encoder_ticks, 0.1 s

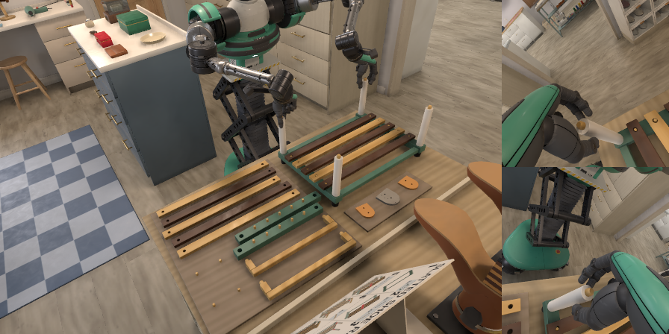R joints 99 31 -97 52 128 -105 -116, 536 -199 191, -1 1 -100, -77 63 1, 32, tips 15 23 124, 24 70 125, 6 70 125, -10 40 66, -21 39 60. L joints 113 27 -114 85 85 -106 145, 538 204 188, 0 1 -100, 6 -100 -1, 32, tips 15 -23 124, 24 -70 125, 7 -70 125, -10 -40 66, -21 -39 60. Torso joints 246. Base. Camera 1360 -763 839, -68 35 -65, 53 84 -11
3177,2397,949,2640,3506,854,727,32,15,23,124,24,70,125,6,70,125,-10,40,66,-21,39,60,3336,2360,748,3011,3018,838,3698,32,15,-23,124,24,-70,125,7,-70,125,-10,-40,66,-21,-39,60,246,0,0,2048

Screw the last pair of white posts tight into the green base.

3178,2360,943,2600,3478,801,640,32,15,23,124,24,69,125,6,70,125,-10,40,66,-21,39,60,3340,2331,731,2959,3079,821,3762,32,15,-23,124,24,-70,125,7,-70,125,-10,-40,66,-21,-39,60,246,0,0,2048
